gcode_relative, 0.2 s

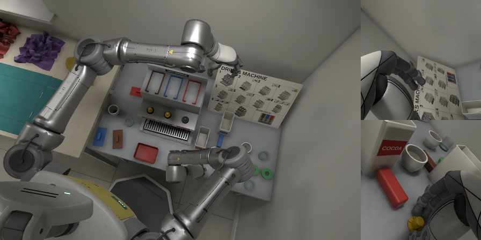R 424 -194 19, 0 0 -100, 72 -69 0, 28, tips 15 28 134, 26 72 135, 7 73 136, -11 44 71. L 715 -95 519, 1 0 -100, -65 76 -1, 67, tips 12 -9 134, 26 -92 136, 7 -93 135, -11 -44 71. Base. Camera 258 -215 1271, 27 19 -94, 56 -83 0

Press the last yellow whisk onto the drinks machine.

T1 G91 G1 X0.0 Y0.0 Z0.0 A0.0 B0.0 C0.0 S18.1
T1 M100 (thumb) 0.6 3.4 0.0
T1 M100 (index) 0.0 -3.8 0.0
T1 M100 (middle) 0.0 -4.0 0.0
T2 G91 G1 X0.0 Y0.0 Z0.0 A0.0 B0.0 C0.0 S66.6
